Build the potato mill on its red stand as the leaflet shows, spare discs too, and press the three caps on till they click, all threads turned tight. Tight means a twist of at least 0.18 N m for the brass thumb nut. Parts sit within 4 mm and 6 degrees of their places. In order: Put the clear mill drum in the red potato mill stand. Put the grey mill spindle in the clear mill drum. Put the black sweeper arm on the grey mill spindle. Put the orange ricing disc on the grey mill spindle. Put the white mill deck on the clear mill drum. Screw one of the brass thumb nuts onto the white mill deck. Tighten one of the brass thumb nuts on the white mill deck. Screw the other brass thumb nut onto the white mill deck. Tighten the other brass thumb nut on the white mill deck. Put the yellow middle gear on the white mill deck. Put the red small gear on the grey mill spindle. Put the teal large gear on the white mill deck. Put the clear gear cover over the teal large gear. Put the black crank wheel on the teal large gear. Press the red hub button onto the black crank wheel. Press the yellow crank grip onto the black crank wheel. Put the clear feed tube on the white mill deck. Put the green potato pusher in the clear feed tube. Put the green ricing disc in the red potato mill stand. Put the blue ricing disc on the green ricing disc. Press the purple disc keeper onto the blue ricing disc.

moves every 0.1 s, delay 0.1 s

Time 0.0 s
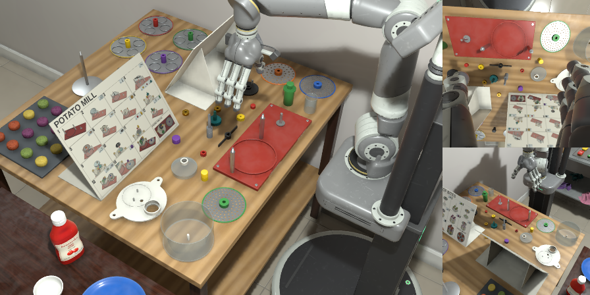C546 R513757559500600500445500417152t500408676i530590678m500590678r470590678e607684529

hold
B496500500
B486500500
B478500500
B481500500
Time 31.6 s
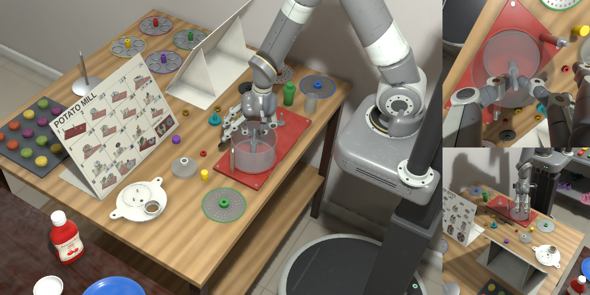C546 R523811563492600501400492497005t500483675i530598676m500511677r470594676e564653541

R500510500
R500505501
hold
hold
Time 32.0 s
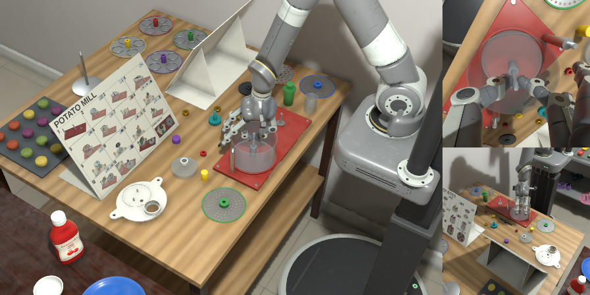C546 R523814563492600501400492497005t500483675i530598676m500511677r470594676e562655543

Rt500507498m500491497
Rt500502499m500497499
Rt500499500m500501500
Rt500498500m500502500
Rt500497500m500503500
Rt500496500m500504500
Rt500490500i500513492m500512500r500513493
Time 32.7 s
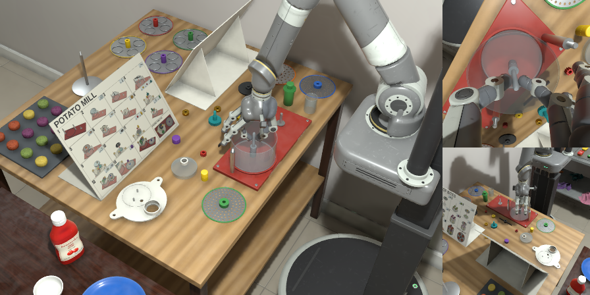C546 R523814563492600501400492497012t500480675i530598676m500515678r470594676e562655543

Rt500493500i500520488r500517491
Ri500520487r500522488
Ri500513490r500515491
R500499500r500512491
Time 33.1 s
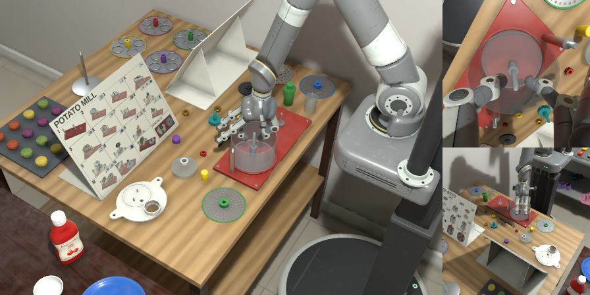C546 R523814563492600501400492497029t500473675i530618663m500525678r470617663e562655543

R500491500i500505496r500506494
R500481500i500507494r500505496
R501478500r500505496e515488485
R501481499e512490487
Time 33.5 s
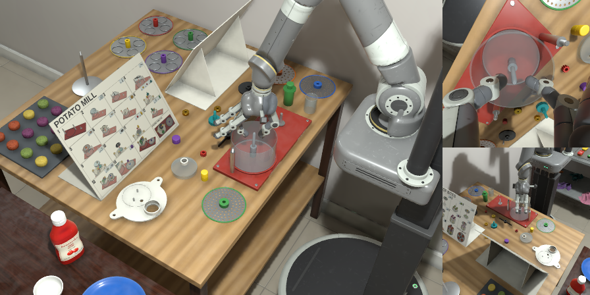C546 R523808563491600501400491498029t500473675i530622660m500525678r470621661e567651539

R500490499500500500500i500503497r500504496
hold
R500500501t500499501i500503497
hold
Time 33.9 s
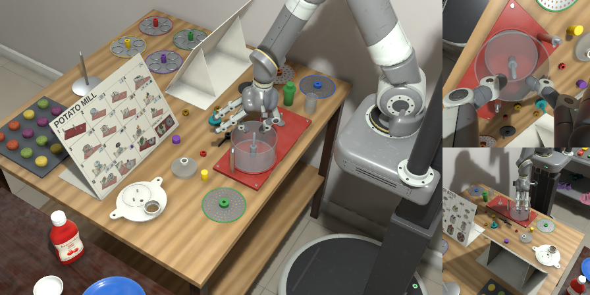C546 R523805563491600501400491498029t500473675i530622660m500525678r470624657e569649537

R499498501t500495500i500504496m500505500
R496490505500501500500
R491483511499503500500t500496500i500504496
R483490523496507499500i500503497
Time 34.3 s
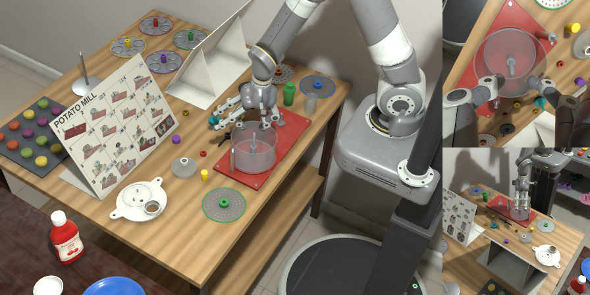C546 R521801565491600500400491500038t500468676i530622660m500530678r470624657e571648537

R474502534494511499500
R469509539493512499500
R471510538493512499500
R477515532494511500500i500503497
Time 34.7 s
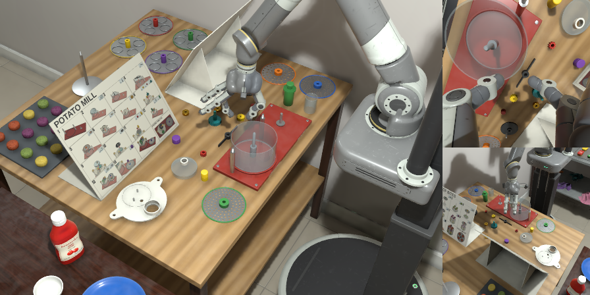C546 R509803581493599492402495518039t500468676i530621660m500530678r470625657e561657548

R481521526496508501500
R486526518498504501500
R492528510i500503497
R497527504
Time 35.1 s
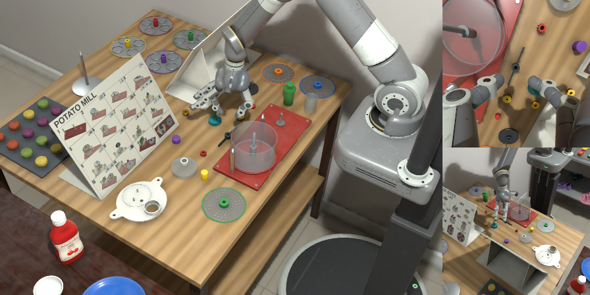C546 R503814590492599487403496526039t500468676i530620661m500530678r470625657e553667558

R499525502
R499524500i500503497e490515507
R500524500e490515506
R501523500i500503497
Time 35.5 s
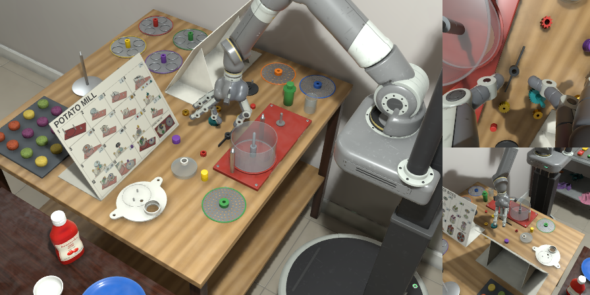C546 R503826590492599488403495526039t500468676i530618663m500530678r470625657e548675561

R501520500i500503497
R500511500
R500503500
hold
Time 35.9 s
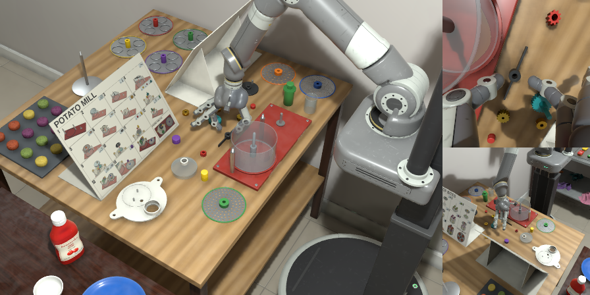C546 R503831590492599488403495525039t500468676i530616665m500530678r470625657e546678564

Ri500506495
R500501500500501500500
R500507500
R499512500i500505496
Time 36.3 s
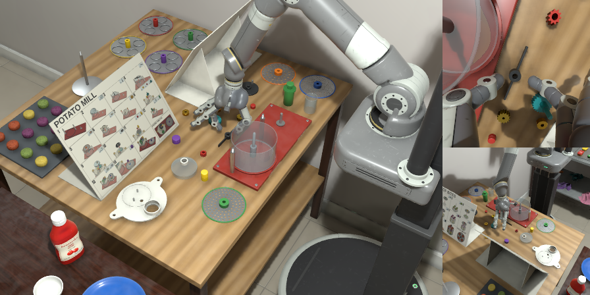C546 R503833590492599488404495526039t500468676i530618663m500530678r470625657e546679564

R499514500i500505496
R500512500i500505496
R501507500i500504496
hold
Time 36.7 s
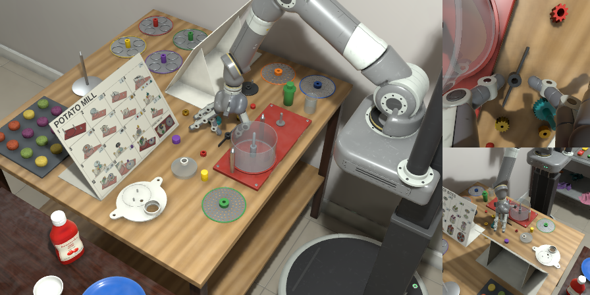C546 R502837590492599488404495526038t500469675i530623659m500530678r470625657e544683566

hold
Rt500503501m500496500
Rt500504501m500495500
hold
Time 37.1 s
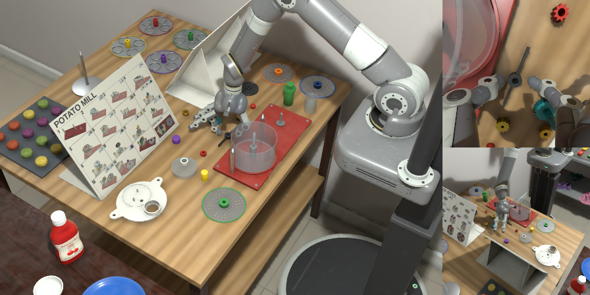C546 R503837590492599488404495526033t500471676i530624657m500528678r470625657e544683566

Rt500505500m500495500
Rt500505500m500495500
Rt500506500m500495500
Rt500505500m500495500
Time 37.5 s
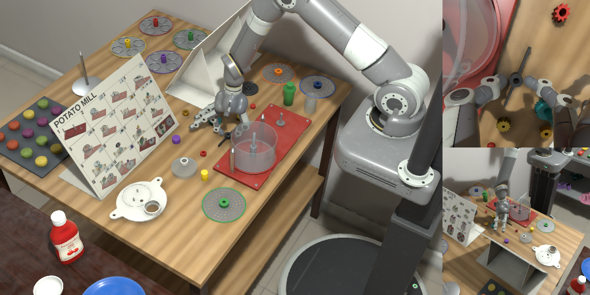C546 R503837590492599488404496526024t500474676i530624657m500522678r470625657e544683565

Rt500506500m500495500
Rt500506500m500495500
Rt500502499m500499499
Rt500504498i500497503m500494497r500497503
Rt500505498i500493506m500492497r500493506
